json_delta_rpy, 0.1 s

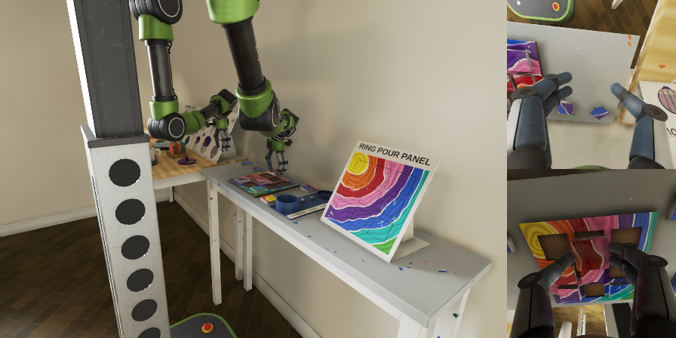R 528 166 57, 0 -2 -100, 0 -100 2, 47, tips 0 -32 145, 12 32 147, -12 32 147. L 393 421 130, 0 -1 -100, 1 100 -1, 56, tips 0 37 145, 12 -36 146, -12 -36 146. Base. Camera -198 -737 420, 53 79 -30, 83 -56 0

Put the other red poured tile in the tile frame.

{"right": {"position": {"x": 0.1, "y": 0.2, "z": -3.2}, "grip": 0.26}}
